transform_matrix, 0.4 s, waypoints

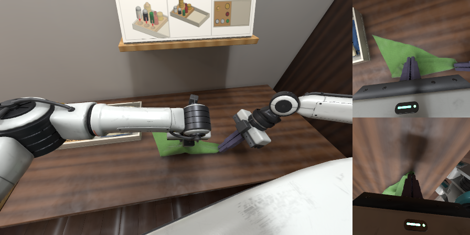R 320 -284 829, 8 43 -90, -98 17 -1, 2. L 403 -142 849, 39 -7 -92, -28 -96 -5, 2. Base. Head -19 49. Camera 144 -25 1304, 62 -21 -75, -32 -95 0
right matrix: -0.154 -0.985 0.081 0.320 -0.886 0.174 0.430 -0.284 -0.438 -0.006 -0.899 0.829; gripper: 0.002
left matrix: 0.875 -0.285 0.392 0.403 -0.282 -0.957 -0.066 -0.142 0.394 -0.053 -0.918 0.849; gripper: 0.002
base: 0.000 0.000 0.000
head: -0.328 0.850

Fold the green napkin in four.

right matrix: -0.150 -0.985 0.087 0.319 -0.884 0.173 0.434 -0.284 -0.442 -0.012 -0.897 0.829; gripper: 0.000
left matrix: 0.816 -0.423 0.394 0.428 -0.433 -0.899 -0.070 -0.155 0.384 -0.114 -0.916 0.867; gripper: 0.001
head: -0.327 0.850
